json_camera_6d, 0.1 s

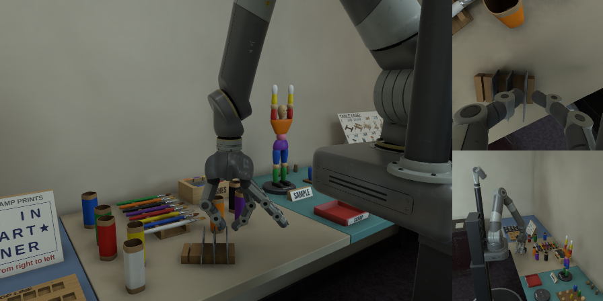R 6 171 766, 0 98 20, 100 1 0, 11, tips 0 -18 175, 30 123 159, 0 16 178, -30 125 157. Base. Camera 403, 0 -98 -20
{"arm": {"position": [0.006, 0.171, 0.766], "rotation": [0.003, -0.198, 0.980, 1.000, 0.005, -0.002], "gripper": 0.011, "thumb": [0.000, -0.018, 0.175], "index": [0.030, 0.123, 0.159], "middle": [0.000, 0.016, 0.178], "ring": [-0.030, 0.125, 0.157]}, "base": [0.000, 0.000, 0.000]}

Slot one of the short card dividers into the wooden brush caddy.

{"arm": {"position": [0.006, 0.185, 0.769], "rotation": [0.003, -0.197, 0.980, 1.000, 0.007, -0.002], "gripper": 0.011, "thumb": [0.000, -0.018, 0.175], "index": [0.030, 0.126, 0.156], "middle": [0.000, 0.016, 0.178], "ring": [-0.030, 0.125, 0.157]}, "base": [0.000, 0.000, 0.000]}
